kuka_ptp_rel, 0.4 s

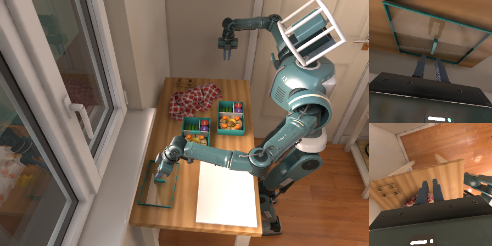R joints 120 84 -108 115 -82 100 -58, 359 -400 154, -1 -1 -100, -100 1 1, 13. L joints 80 51 -78 65 -101 66 11, 645 399 76, 43 -4 -90, 6 100 -2, 24. Torso joints 414. Base. Camera 438 1136 1099, 9 -71 -70, -100 -10 -3

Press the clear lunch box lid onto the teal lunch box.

L: PTP_REL {A1 -0.84, A2 -0.54, A3 -0.07, A4 -1.32, A5 -0.13, A6 -1.21, A7 0.09}
